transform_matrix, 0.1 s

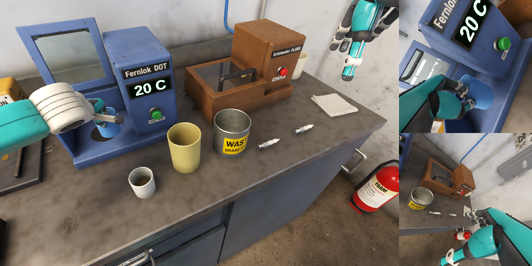R 371 -55 1248, 0 0 -100, 100 0 0, 63, tips 10 -8 81, 14 69 82, 3 70 83, -8 70 80, -19 69 68. L 360 347 1036, 15 13 -98, -87 -45 -19, 0, tips 10 -26 81, 15 -35 82, 4 -35 82, -6 -28 37, -14 -27 34. Camera 105 28 1353, 66 23 -71, 32 -95 0
right matrix: 0.001 1.000 -0.002 0.371 1.000 -0.001 -0.002 -0.055 -0.002 -0.002 -1.000 1.248; gripper: 0.063; thumb: 0.010 -0.008 0.081; index: 0.014 0.069 0.082; middle: 0.003 0.070 0.083; ring: -0.008 0.070 0.080; little: -0.019 0.069 0.068
left matrix: 0.466 -0.872 0.147 0.360 -0.884 -0.451 0.125 0.347 -0.043 -0.189 -0.981 1.036; gripper: 0.000; thumb: 0.010 -0.026 0.081; index: 0.015 -0.035 0.082; middle: 0.004 -0.035 0.082; ring: -0.006 -0.028 0.037; little: -0.014 -0.027 0.034

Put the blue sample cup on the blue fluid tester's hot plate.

left matrix: 0.530 -0.836 0.142 0.375 -0.847 -0.512 0.145 0.381 -0.049 -0.197 -0.979 1.017; thumb: 0.011 -0.039 0.075; index: 0.014 -0.029 0.079; middle: 0.003 -0.026 0.077
